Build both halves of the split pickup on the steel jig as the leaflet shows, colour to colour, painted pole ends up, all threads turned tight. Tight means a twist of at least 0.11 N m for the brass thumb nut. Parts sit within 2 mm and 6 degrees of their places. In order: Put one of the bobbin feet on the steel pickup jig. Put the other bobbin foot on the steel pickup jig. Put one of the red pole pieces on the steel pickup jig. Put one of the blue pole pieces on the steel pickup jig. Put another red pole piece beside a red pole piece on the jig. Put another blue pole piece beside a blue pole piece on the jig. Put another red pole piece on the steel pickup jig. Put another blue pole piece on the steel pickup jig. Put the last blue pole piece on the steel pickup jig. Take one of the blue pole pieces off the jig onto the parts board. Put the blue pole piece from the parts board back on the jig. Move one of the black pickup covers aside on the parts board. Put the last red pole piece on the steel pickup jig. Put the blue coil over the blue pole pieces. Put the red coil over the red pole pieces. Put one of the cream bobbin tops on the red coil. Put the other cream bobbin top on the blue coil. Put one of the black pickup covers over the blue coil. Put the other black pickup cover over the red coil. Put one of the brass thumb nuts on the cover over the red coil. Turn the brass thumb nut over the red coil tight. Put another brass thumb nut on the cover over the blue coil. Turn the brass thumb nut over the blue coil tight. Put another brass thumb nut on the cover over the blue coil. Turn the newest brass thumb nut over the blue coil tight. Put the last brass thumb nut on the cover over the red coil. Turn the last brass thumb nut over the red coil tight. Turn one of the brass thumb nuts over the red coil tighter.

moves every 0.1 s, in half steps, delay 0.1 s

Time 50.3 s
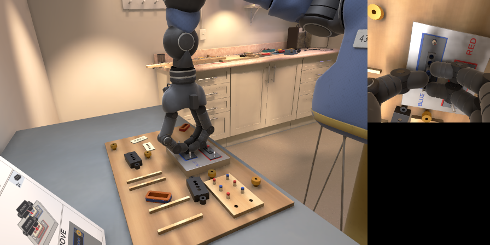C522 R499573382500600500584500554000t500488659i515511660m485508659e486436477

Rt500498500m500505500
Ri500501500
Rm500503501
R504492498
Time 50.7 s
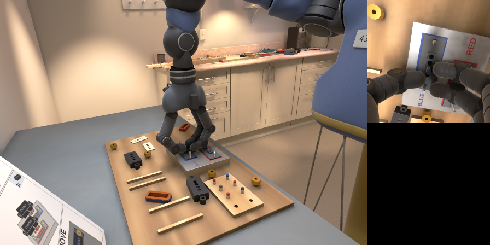C522 R499573382500600500584500554007t500484659i515515660m485513659e486436477

R504486498
R502480498
R504478498500502500500
R508478490500512500500
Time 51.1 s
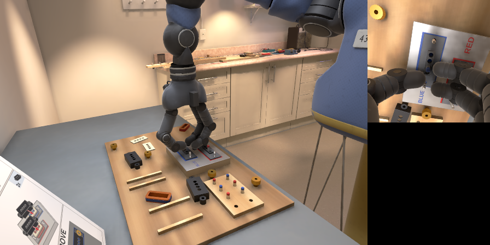C522 R499571382500600500584500554008t500484659i515515660m485514660e487435477

R515478479500524500500e503486484
R526484467500538500500e497488468
R534488455500552500500e492496456
R538492448500564500500e488500445
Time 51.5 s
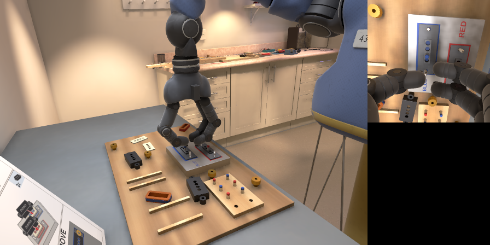C522 R502567378500600500592500539008t500484659i515515660m485514660e487432473

R541494442500570500500e487502437
R543498440500572500500e487506435
R545502440500574500500e487510433
R545506442498572500500e489514435
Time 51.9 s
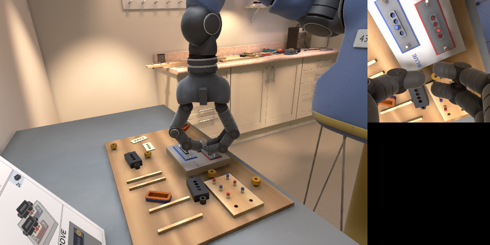C522 R510566366500600500599500488008t500484659i515515660m485514660e485431458

R542508446498570500500e489514439
R536512452498560500500e488518445
R530516461500548500500e488522455
R521520473500534498500e491524468
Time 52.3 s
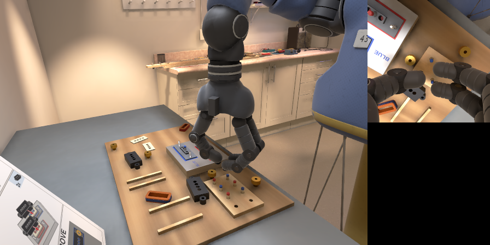C522 R519568354499600500580501440008t500484659i515515660m485514660e483433442

R515522481498522500500
R508516490498510500500
R504508498
R502502500500500500500
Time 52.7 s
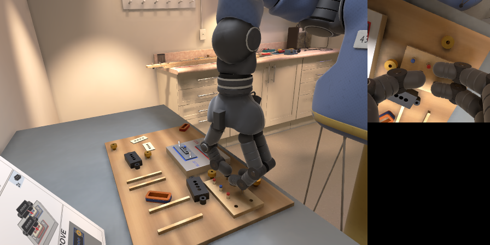C522 R522573349500600500567500426008t500484659i515515660m485514660e481437436

hold
hold
R502506498
R502512498
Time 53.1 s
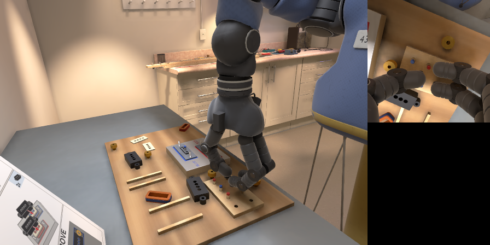C522 R522574349500600500567500426008t500484659i515515660m485514660e481438436

R504512498
R504508498
R502508500
R502510500
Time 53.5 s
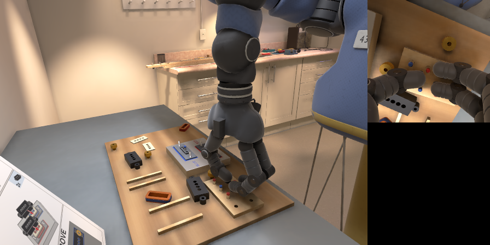C522 R522577349500600500567500426008t500484659i515515660m485514660e480440435

R502508498
R502506498
hold
hold
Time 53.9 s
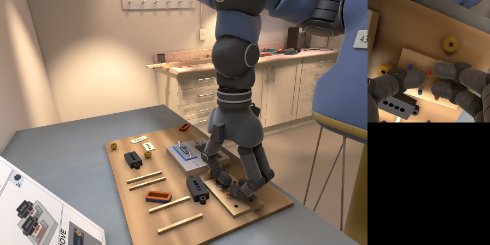C522 R522579349500600500567500426008t500484659i515514660m485514660e479442434

Rt500504500i500496500m500496500
Rt500505500i500495500m500495500
Rt500505500i500495500m500495500
Rt500504500i500495500m500495500
Rt500499500i500499500m500500499
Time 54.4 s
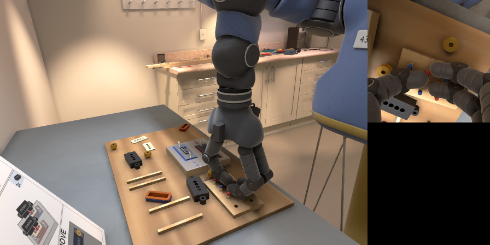C522 R522579349500600500567500426000t500488659i515510660m485510660e479442434

Rt500500499i500499499m500500499
hold
Rt500502499i500498499m500499500
hold
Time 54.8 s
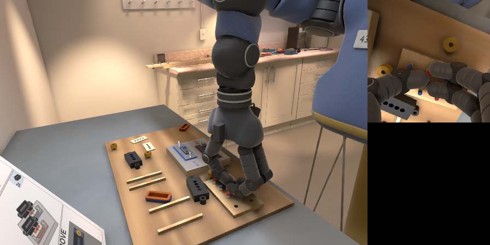C522 R522579349500600500567500426000t500488658i515510660m485509659e479442434

hold
R504492500
R504484500
R502476498
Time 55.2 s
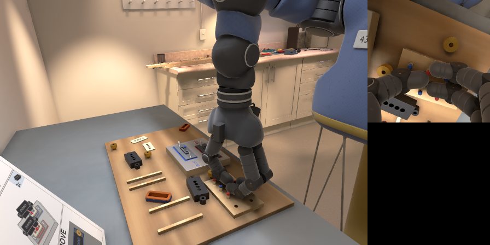C522 R522578349500600500567500426000t500489658i515510660m485508659e480441435

R502468498e507478512
R500456504500496500500e511468523
R497446516500488500500
R488440546500468500500
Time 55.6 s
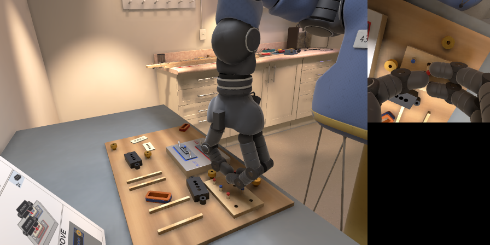C522 R522572350500600500568500427000t500489658i515510660m485508659e482436437

R479442575500450500500
R474462593500436500500e521478619
R471486601502428500500e519496619
R472512591502434500500e511516603
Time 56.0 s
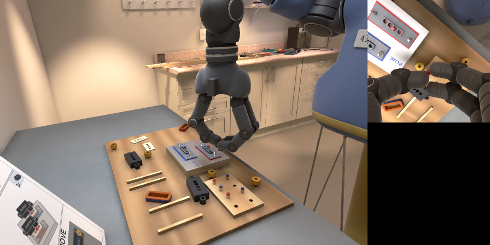C522 R517561365500600499589500455000t500489658i515510660m485508659e486429458

R477532575502446500500
R486538547502464500500
R495538524502482502500
R500526508
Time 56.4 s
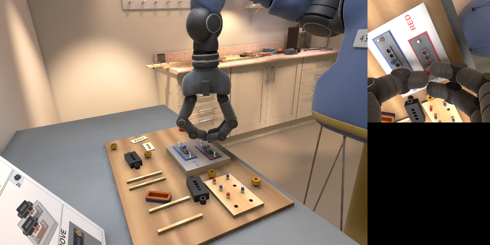C522 R512566381501600499600499495000t500489658i515510660m485508659e487434476

R502514502
hold
hold
R504498498
